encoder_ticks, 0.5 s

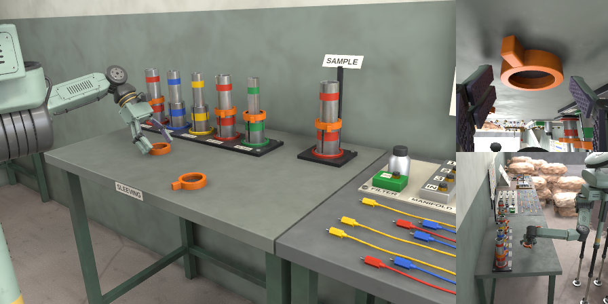R joints -78 80 81 82 62 90 79, 708 206 15, 7 -64 -77, 99 11 0, 87. Torso joints 618. Base. Camera -59 -757 412, 71 62 -34, 65 -76 -5
1156,2956,2972,2981,2754,3072,2947,87,618,0,0,2048

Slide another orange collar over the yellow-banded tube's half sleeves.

1156,2956,2972,2981,2755,3072,2947,54,618,0,0,2048
